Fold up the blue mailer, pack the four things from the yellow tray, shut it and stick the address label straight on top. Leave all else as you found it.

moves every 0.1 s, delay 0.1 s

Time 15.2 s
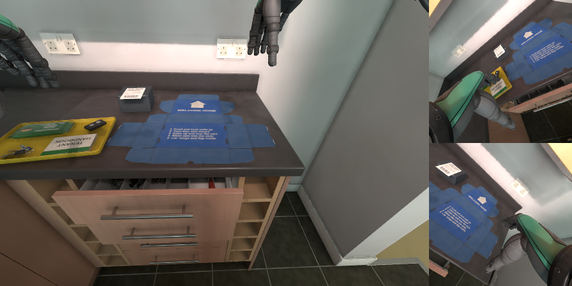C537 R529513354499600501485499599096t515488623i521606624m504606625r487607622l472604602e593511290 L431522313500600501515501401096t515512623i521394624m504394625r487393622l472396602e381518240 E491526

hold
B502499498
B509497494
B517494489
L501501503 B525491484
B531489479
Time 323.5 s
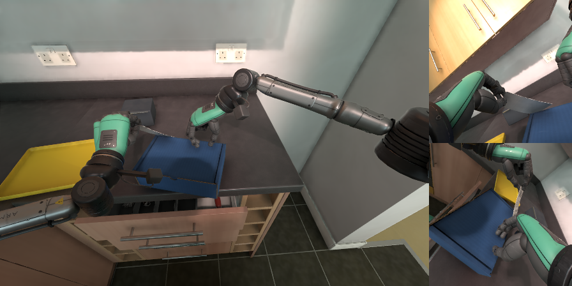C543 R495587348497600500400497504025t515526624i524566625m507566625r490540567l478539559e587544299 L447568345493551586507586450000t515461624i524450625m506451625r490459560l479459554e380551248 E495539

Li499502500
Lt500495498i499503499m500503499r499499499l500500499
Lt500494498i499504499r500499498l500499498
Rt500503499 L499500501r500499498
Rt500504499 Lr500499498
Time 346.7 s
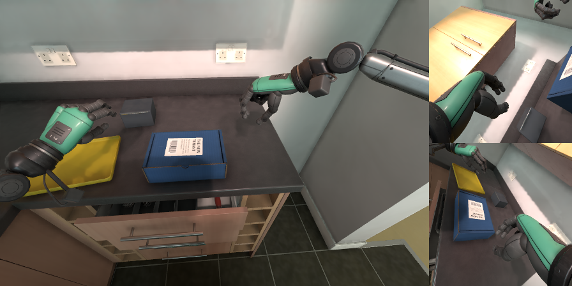C543 R530563348482598511416479550024t515527624i523567626m506566625r490540566l479539560e618534274 L430563345509541591450581469026t515473624i524433625m506433625r490460566l478461560e374535225 E495539

done
